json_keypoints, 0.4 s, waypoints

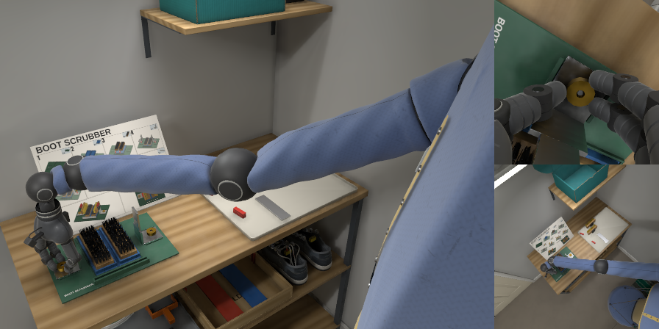R 1003 87 37, 5 0 -100, 99 11 5, 22, tips 0 -22 177, 15 22 178, -15 23 178. Base. Camera 83 538 901, 48 -71 -52, -83 -56 1
{"arm": {"points": [997.5, 86.7, 156.4, 982.1, 84.5, 35.6, 1023.8, 89.2, 37.5], "thumb": [0.0, -22.0, 176.5], "index": [15.2, 21.7, 178.4], "middle": [-15.2, 23.4, 178.1]}, "base": [0.0, 0.0, 0.000]}

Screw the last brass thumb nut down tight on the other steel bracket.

{"arm": {"points": [997.0, 88.9, 153.6, 991.9, 89.7, 33.3, 1012.1, 86.3, 34.2], "thumb": [0.0, 0.6, 165.7], "index": [15.2, 3.8, 170.9], "middle": [-15.2, 3.2, 170.2]}, "base": [0.1, 0.1, 0.000]}
